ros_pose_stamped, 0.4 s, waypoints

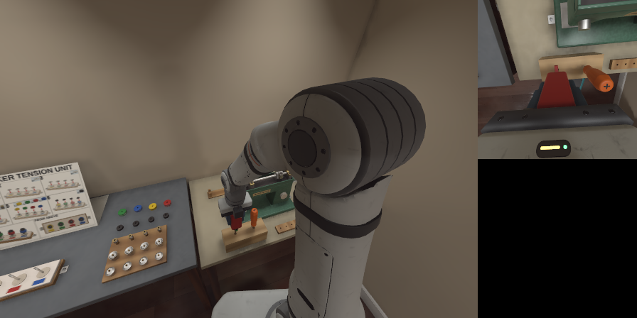R 381 146 181, 1 1 -100, 28 -96 0, 42. Base. Camera 10 147 767, 79 -3 -62, -4 -100 0
pose: {position: {x: 0.3806, y: 0.1455, z: 0.1807}, orientation: {x: -0.990, y: -0.144, z: -0.007, w: 0.002}}
gripper: {position: 0.0419}
base: {forward: 0.0000, left: 0.0000, turn_left: 0.000}

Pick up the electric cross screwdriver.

pose: {position: {x: 0.3819, y: 0.1447, z: 0.2506}, orientation: {x: -0.989, y: -0.144, z: -0.007, w: 0.002}}
gripper: {position: 0.0303}
